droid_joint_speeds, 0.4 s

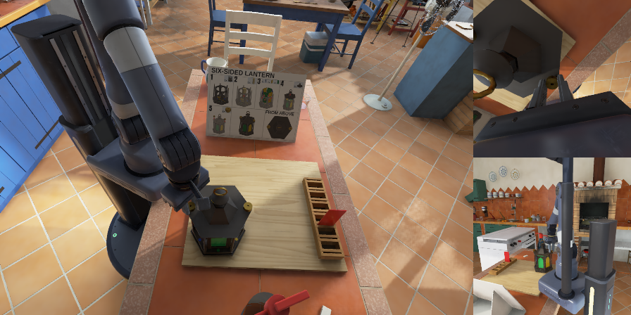R joints 26 11 119 2 50 164, 316 -115 191, 2 2 -100, -20 -98 -3, 23. Torso joints 483. Base. Camera 521 -353 748, -24 61 -75, 89 45 8

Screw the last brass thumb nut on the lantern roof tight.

[0.00, 0.01, 0.00, -0.01, 0.00, 0.02, 0.65, 0.000, 0.000, 0.000, 0.000]
